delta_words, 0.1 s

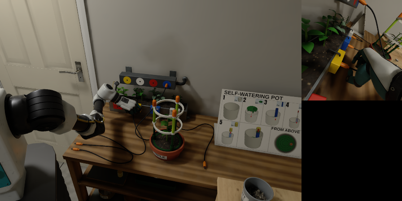R -100 763 1043, 26 96 14, 94 -21 -28, 11, tips 18 28 107, 18 66 108, 7 43 74, -10 40 66, -21 39 60. Base. Camera 823, 0 54 84, 100 0 0

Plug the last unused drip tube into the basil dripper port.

R left 12 up 25 near 12 ccw 3t500499499i500500500m500500500r500500499l500500500 B500500500
